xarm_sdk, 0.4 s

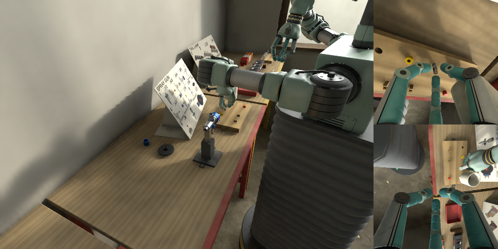R 330 -179 321, 10 26 -96, 96 -28 3, 16, tips 0 -16 146, 14 8 147, -14 8 146. L 527 -55 57, 2 -15 -99, 93 -37 8, 22, tips 0 19 147, 16 -10 146, -16 -9 147. Base. Camera -48 811 644, 59 -57 -57, -72 -69 -6
right.set_servo_cartesian([329.9, -179.0, 320.8, 178.4, -16.0, 74.1])
right.set_gripper_position(98)
right.move_thumb(0.0, -16.4, 146.1)
right.move_index(14.0, 8.3, 146.9)
right.move_middle(-13.5, 8.3, 146.5)
left.set_servo_cartesian([527.4, -54.9, 57.0, 175.6, 7.7, 67.5])
left.set_gripper_position(130)
left.move_thumb(0.0, 19.0, 146.7)
left.move_index(16.0, -9.6, 146.3)
left.move_middle(-16.5, -9.3, 146.5)
base.move(0.0, 0.0, 0.0)

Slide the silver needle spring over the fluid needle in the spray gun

right.set_servo_cartesian([329.9, -178.6, 320.9, 178.4, -16.0, 74.1])
right.set_gripper_position(97)
right.move_index(14.0, 8.6, 146.9)
right.move_middle(-13.4, 8.4, 146.5)
left.set_servo_cartesian([527.9, -54.7, 54.5, 175.6, 7.7, 67.5])
left.set_gripper_position(97)
left.move_thumb(0.0, 15.0, 146.7)
left.move_index(13.0, -7.6, 146.3)
left.move_middle(-12.5, -7.3, 146.5)
